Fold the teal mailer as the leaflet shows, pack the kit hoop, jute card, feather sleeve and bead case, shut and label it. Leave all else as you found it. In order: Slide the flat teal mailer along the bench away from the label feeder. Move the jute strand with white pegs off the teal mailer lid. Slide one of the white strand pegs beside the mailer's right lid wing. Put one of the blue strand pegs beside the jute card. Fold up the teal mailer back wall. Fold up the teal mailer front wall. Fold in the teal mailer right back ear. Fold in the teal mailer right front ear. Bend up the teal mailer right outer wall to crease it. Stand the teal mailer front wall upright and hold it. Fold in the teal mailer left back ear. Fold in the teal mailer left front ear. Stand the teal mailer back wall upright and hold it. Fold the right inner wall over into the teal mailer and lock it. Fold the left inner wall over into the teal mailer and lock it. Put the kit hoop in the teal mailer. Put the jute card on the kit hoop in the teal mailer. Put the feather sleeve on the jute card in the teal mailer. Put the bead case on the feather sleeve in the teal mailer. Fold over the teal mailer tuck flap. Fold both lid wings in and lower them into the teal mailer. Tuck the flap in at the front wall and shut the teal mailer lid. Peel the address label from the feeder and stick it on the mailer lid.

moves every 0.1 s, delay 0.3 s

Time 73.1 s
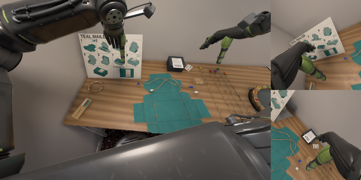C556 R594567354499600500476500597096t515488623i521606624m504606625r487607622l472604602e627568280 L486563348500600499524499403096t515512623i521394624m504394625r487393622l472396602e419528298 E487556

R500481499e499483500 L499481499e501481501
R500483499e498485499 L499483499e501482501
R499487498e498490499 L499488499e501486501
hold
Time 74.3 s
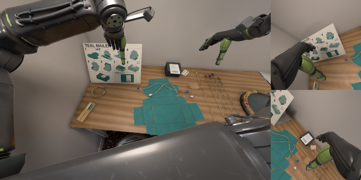C556 R594568354499600500476500597096t515488623i521606624m504606625r487607622l472604602e627569280 L486565348500600499523499403096t515512623i521394624m504394625r487393622l472396602e419528298 E487556

B466474471
B458469465
B453465460
L500499499 B449462457
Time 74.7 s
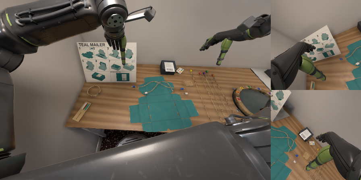C556 R595568353500600500476500597096t515488623i521606624m504606625r487607622l472604602e628570278 L487565347501600499523498403096t515512623i521394624m504394625r487393622l472396602e421528297 E487556

B448461456
B448462457
B451464459
R497498499 B456468462
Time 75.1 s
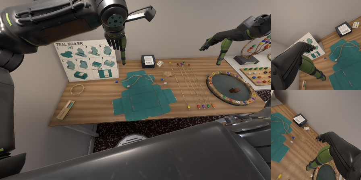C556 R594569353499600500476500597096t515488623i521606624m504606625r487607622l472604602e626569279 L486565347500600499523499403096t515512623i521394624m504394625r487393622l472396602e419528298 E487556

B462472467
B470478475
B480484483
B490492491
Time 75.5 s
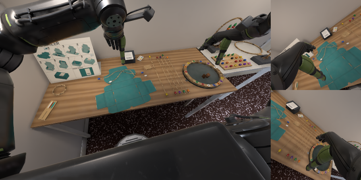C556 R593569354499600500476499597096t515488623i521606624m504606625r487607622l472604602e625569281 L485565348500600499523499403096t515512623i521394624m504394625r487393622l472396602e417528299 E487556

hold
hold
hold
hold
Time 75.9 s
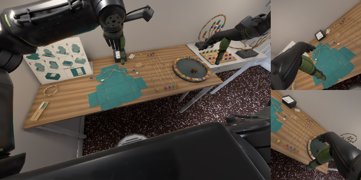C556 R593568354499600500476499597096t515488623i521606624m504606625r487607622l472604602e625569281 L485565348500600499524499403096t515512623i521394624m504394625r487393622l472396602e417528299 E487556

hold
hold
hold
hold
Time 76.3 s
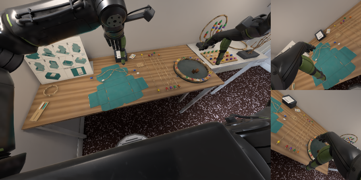C556 R594568354500600500476500597096t515488623i521606624m504606625r487607622l472604602e627569279 L486565348500600499524499403096t515512623i521394624m504394625r487393622l472396602e420528298 E487556

L498499499
R499499499 L499499499 E510496
E531488
E553479
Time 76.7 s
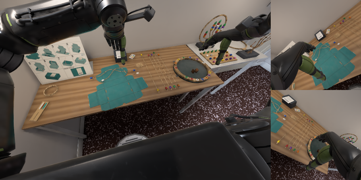C556 R594568354499600500476500597096t515488623i521606624m504606625r487607622l472604602e627569280 L486565348500600499524499403096t515512623i521394624m504394625r487393622l472396602e419528298 E487556

E561476
E548481
hold
hold
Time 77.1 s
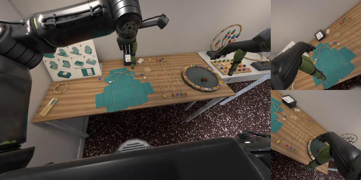C552 R613570335499600500493500600096t515488623i521606624m504606625r487607622l472604602e632570257 L505566348500600499507499400096t515512623i521394624m504394625r487393622l472396602e431529311 E497552

hold
hold
hold
hold
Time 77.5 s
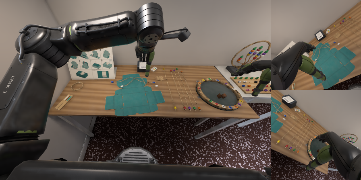C550 R622570324500600500502500600096t515488623i521606624m504606625r487607622l472604602e634571244 L516566347500600499497499400096t515512623i521394624m504394625r487393622l472396602e439530317 E502550

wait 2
Ri501500500m501500500r500484501l500495502
Ri502500500r500456492l502471507
Rm502500500r502438465l506442491
Ri502500500r503452448l507441463
Rr503478457l505466455
Rl501493468
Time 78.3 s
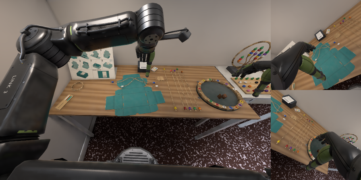C550 R622570324500600500502500600096t515488623i522605624m505606625r487575619l473586608e634571244 L516566347500600499497499400096t515512623i521394624m504394625r487393622l472396602e439530317 E502550

Rr500500495l500501489
Rr500500496l501500495
Lt511493502i500495498m500498500
Rl500500498 Lt543468499i502485493m500490498r499495498l499499499
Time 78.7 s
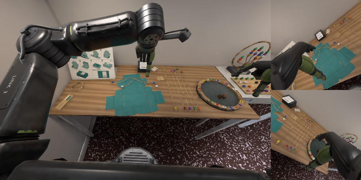C550 R622570324500600500502500600096t515488623i524605624m506606625r491540570l478539564e634571244 L516566347500600499497499400096t515512623i521394624m504394625r487393622l472396602e439530317 E502550

Rl500500499 Lt559437483i504470481m500476494r498486495l496494496
Lt545415463i505471479m500462483r496472485l492487489
Lt502413452i504476478m500465480r496470480l490485487
Lt484443466i502489488m500483488l492487487
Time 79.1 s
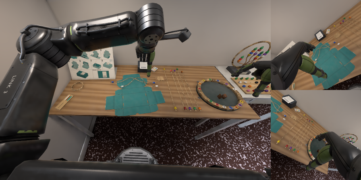C550 R622570324500600500502500600096t515488623i524605624m506606625r490540567l479539560e634571244 L516566347500600499497499400095t543496625i522385620m504388624r487391621l472396602e439530317 E502550

Lt481472483m501491491r499489490l495492492
Lt489491494r499495495
R498499499t500503501i500496501m500496500 L498500498t494496499l499497496
R488507509501500500500t500512501i500485501m500488500 L495517497501503500500m500499499l499498497
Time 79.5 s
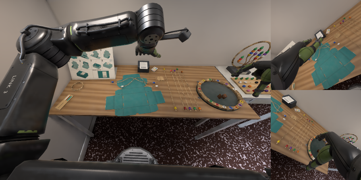C550 R622570324500600500502500600096t515488623i524605624m506606625r490540566l479539560e634571244 L516566347500600499497499400035t568406579i526360601m504350606r483360602l463384593e439530317 E502550

R474518522502499500500m500488500 L492538496503507499500
R466523529503499500500t500513500i500489500m500488500 L489550496504509499500
R465524530503499500500t500511500i500489500m500488500e500494512 L488552496504509498500e479528500
R466524530504499500500t500513500i500488500m500488500e495508522 L489552495504509498500e480529499
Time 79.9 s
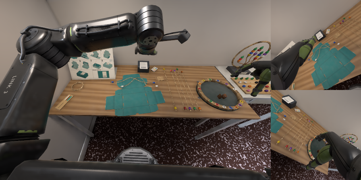C550 R620572326499600501502499600094t515492624i524599626m506602625r490540566l479539560e633570244 L516569346500600500495500400028t556397574i526360601m505347602r482355598l460379587e437531317 E502550

R466524530504499500500t500514500i500489500m500488500 L490551494504510499500e482532498
R466524530504499500500t500512500i500490500m500488500 L491551495504510499500e481533496
R466524530504499500500t500509500i500495500m500495500 L490552495504509498500e482531494
R465525530503499500500t500502500i500496500m500495500 L489553495504509498500e483532492
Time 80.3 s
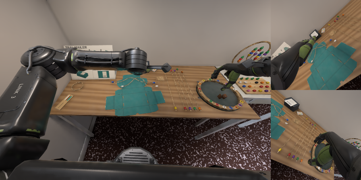C550 R605584340500600505501495600057t515510624i524581626m506584625r490540566l479539560e632572253 L511594345503600506480507402028t556397575i526360601m505347602r482355597l460377585e426548317 E502550

R466523530503499500500t500498500m500499500 L489550495504509499500e483531491
R466523530504499500500t500504499i500496499m500496499r500501499l500500499 L489550495504509499500e485530490
R466525529504499500500t500502500i500500499m500498500 L489552495504509498500e486531488
R467523529503499500500t500506499i500497499m500497499 L490551496504509498500e488530487
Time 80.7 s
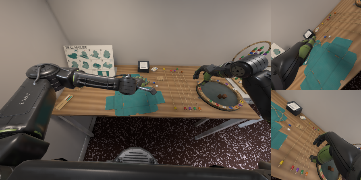C550 R590595353500600509499491600040t515519624i524574626m506575625r490540566l479539560e623584267 L508617343506599512467513407028t556397575i526360601m505347602r482355597l460377585e419561314 E502550

R467524529503499500500t500500501i500502500m500500501 L490550496504509499500e489529486
R466525530504499500500t500499500m500501500 L492534497503506499500e493519490
R466524530504499500500i500502501 L496513498
R467524529503499500500t500499500
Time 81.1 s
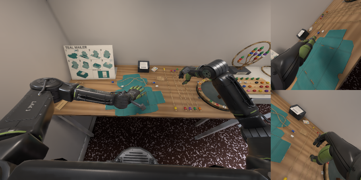C550 R576606367499599513497487599034t515522624i524571625m506572625r491541566l479539559e612592277 L504639341509598516455518413028t556397575i526360601m505347602r482355597l460377585e413574308 E502550

R467524529503499500500
R467524530504499500500
R468523529504499500500
R478516519
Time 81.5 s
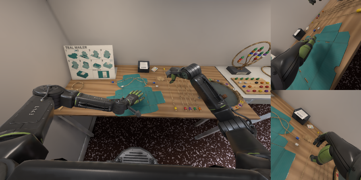C550 R564616378499599516496484599037t515521624i524573625m506573625r491541566l479539559e603597284 L503646340510598518451520415028t556397575i526360601m505347602r482355597l460377585e413576307 E502550

hold
R500499500
hold
hold
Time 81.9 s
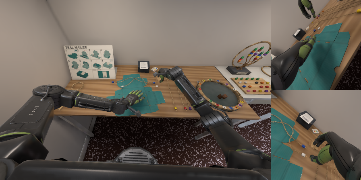C550 R551626390499598520494480598037t515521624i524573626m506573625r491541566l479539559e590600291 L503646340510598518452521415028t556397575i526360601m505347602r482355597l460377585e413576307 E502550

hold
R500499499
R500498498 L500498499
hold
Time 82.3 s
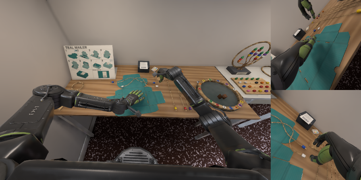C550 R551626390499598520495480598037t515521624i524573626m506573625r491541566l479539559e590600291 L503646340510598518452521415028t556397575i526360601m505347602r482355597l460377585e413576307 E502550

L500498499
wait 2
L497515499
L495531499
L495535498
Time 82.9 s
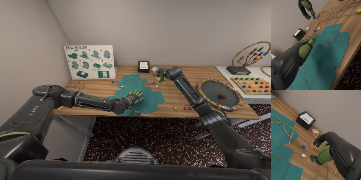C550 R551625390499598520495479598037t515521624i524573626m506573625r491541566l479539559e590600291 L503645340510598518452521415028t556397575i526360601m505347602r482355597l460377585e413576307 E502550

L497528499e504516495
L498523499e505512497
L499519500e505511497
L500511499e504507498
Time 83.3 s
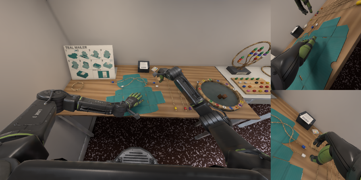C550 R551625390499598520495480598037t515521624i524573626m506573625r491541566l479539559e590600291 L501657340510598517452520415028t556397575i526360601m505347602r482355597l460377585e414584304 E502550

Li501498497
hold
Li501499498
R500499500 L499502498i501499498m500502503
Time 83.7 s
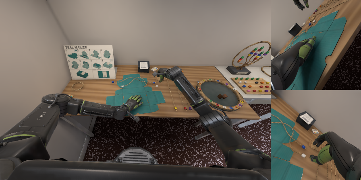C550 R551625390499598521495479598037t515521624i524573626m506573625r491541566l479539559e590600291 L501663341511598519452522415030t556397575i526357598m504345600r482355597l460377585e415586303 E502550

L499502495i501499497m500503503
L499502490498501501500i501499497m500503503
L499502483498502501500i502499497m500502502
L498502478499503501500i502500497m501504504r501501501
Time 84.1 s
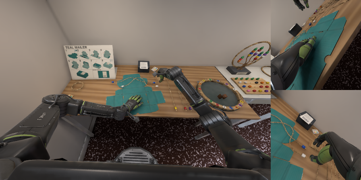C550 R551625390499598520495480598037t515521624i524573626m506573625r491541566l479539559e590600291 L501663340511597519452522415031t556397575i526357598m504345600r482355597l460377585e415587303 E502550

L498502476499504501500m501504505
L499501476498504501500e497500498
L499501476498503501500e498499499
L499501477499503501500i499499500m501506507r501502502
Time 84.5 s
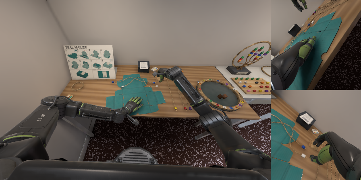C550 R551625390499598520495479598037t515521624i524573626m506573625r491541566l479539559e590600291 L501663334512597519450523417031t556396575i527356596m504345599r482354596l460377585e412588300 E502550

L499502476499504501500
L499502476498504501500i499499501m502506507r500502502
L498502476498504501500i500501503m502507508r500502503
L498502476498504501500
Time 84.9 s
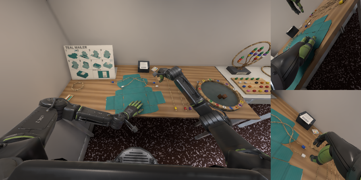C550 R551625390499598520495480598037t515521624i524573626m506573625r491541566l479539559e590600291 L501663325513597519446523419031t556396575i527356594m503345600r483355597l460377585e411590298 E502550

L499502476498503501500m502508508e499502498
L499502476498503501500i500500499m503508508e500502499
L499502480498503502500i500499499m503508508r501501502
L499503485498503502500i500501500
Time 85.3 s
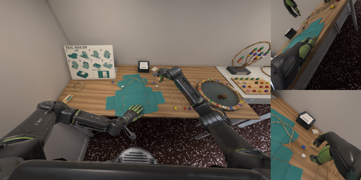C550 R551625390499598520495480598037t515521624i524573626m506573625r491541566l479539559e590600291 L501663316514597518442523422031t556396575i527356596m503345600r482355597l460377585e409591296 E502550

L499503490i500501501m503508509r501501500
Lr501501501
Lr500501500
Lr500502502
